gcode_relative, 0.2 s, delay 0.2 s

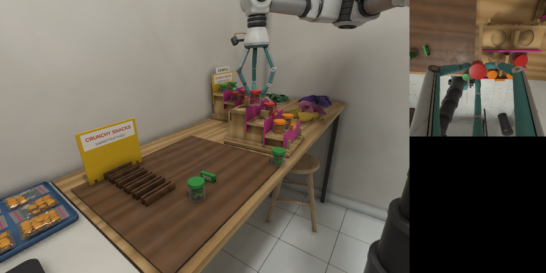R 469 -224 232, 0 0 -100, -45 -89 0, 39, tips 0 -26 198, 22 13 199, -23 13 199. Base. Camera 103 471 370, 62 -70 -36, -76 -64 -6

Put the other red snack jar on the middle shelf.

G91 G1 X0.5 Y-12.0 Z-26.1 A0.0 B0.0 C0.0 S23.9
